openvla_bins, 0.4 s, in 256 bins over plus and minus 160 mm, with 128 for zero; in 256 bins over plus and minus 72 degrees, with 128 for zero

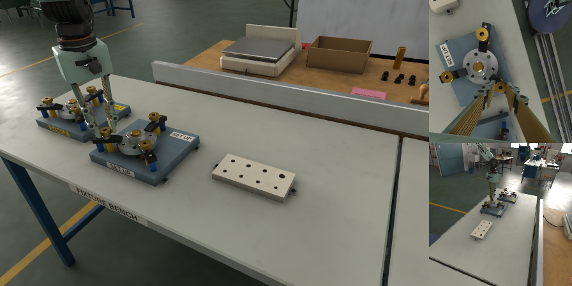R -329 -50 887, 4 81 58, -83 35 -43, 33. Base. Camera 579, -5 -81 -58

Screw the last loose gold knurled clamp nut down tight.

128 128 128 128 129 129 63 128 128 128
